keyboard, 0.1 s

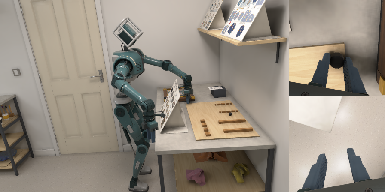R -31 672 1164, 0 100 -1, 47 -1 -88, 37. L 308 738 1858, 0 100 0, 39 0 92, 23. Base. Camera 770, -3 33 94, 99 11 0

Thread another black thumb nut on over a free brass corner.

R> r3 w1 q2 L> r6 x10
